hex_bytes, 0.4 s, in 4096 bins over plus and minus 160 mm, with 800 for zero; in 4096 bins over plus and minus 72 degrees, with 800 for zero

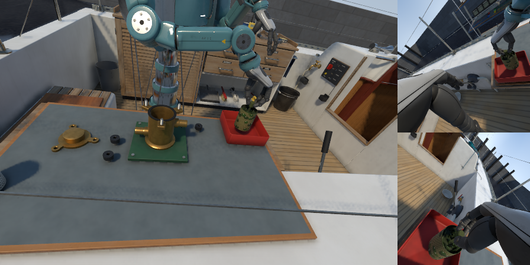R 256 304 587, 1 100 -1, 100 -1 -10, 9, tips 16 34 124, 24 59 125, 6 58 125. L 297 179 854, 0 100 0, -74 0 67, 96, tips 15 12 123, 21 -106 124, 4 -106 125. Base. Camera 464, 12 63 77, 98 -19 0

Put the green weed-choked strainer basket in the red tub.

8068019377F8800800FFF7FB7E480A800800800800800800800800800800800800000800800800800800800800800800800800800
